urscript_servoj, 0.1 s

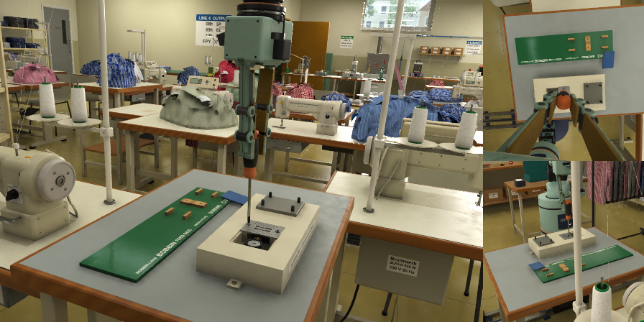R joints 20 23 115 0 43 -8, 635 -218 231, 0 0 -100, -21 -98 0, 32. Torso joints 153. Base. Camera 377 505 417, 35 -90 -28, -93 -38 5
servoj([0.3463, 0.3934, 1.9999, 0.0004, 0.7484, -0.1393])
rq_move(209)
set_torso([0.153])
set_base([0.000, 0.000, 0.0000])

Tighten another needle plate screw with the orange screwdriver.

servoj([0.3448, 0.3923, 2.0002, 0.0003, 0.7491, -0.4917])
rq_move(255)
